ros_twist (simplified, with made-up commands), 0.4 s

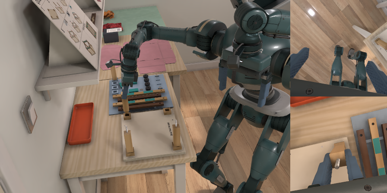R 453 -359 145, 21 -15 -97, -58 -82 0, 25. L 450 214 398, 0 0 -100, 0 -100 0, 110. Base. Camera 1051 571 840, -51 -66 -55, -76 65 -8

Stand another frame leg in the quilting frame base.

right_twist: {linear: {x: 0.001, y: 0.005, z: -0.003}, angular: {x: 0.00, y: 0.00, z: 0.00}}
right_gripper: {position: 0.000}
left_twist: {linear: {x: 0.000, y: 0.000, z: 0.000}, angular: {x: 0.00, y: 0.00, z: 0.00}}
left_gripper: {position: 0.110}
cmd_vel: {linear: {x: 0.000, y: 0.000}, angular: {z: 0.000}}
